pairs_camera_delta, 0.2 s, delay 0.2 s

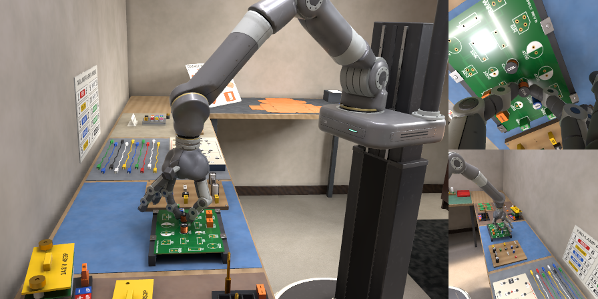R -101 160 1075, -7 95 30, -91 -19 37, 14, tips 0 -19 176, 30 106 170, 0 19 178, -30 106 171. Base. Camera 518, 3 -96 -29

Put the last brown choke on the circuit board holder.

position x=-1 y=+6 z=+1 rotation rx=+0.0 ry=+0.0 rz=+0.1 grip=-14 thumb thumb_x=+0 thumb_y=+4 thumb_z=-1 index index_x=+0 index_y=+0 index_z=+0 middle middle_x=+0 middle_y=-6 middle_z=-2 ring ring_x=+0 ring_y=+0 ring_z=+0 | base forward=+0 left=+0 turn_left=+0.0
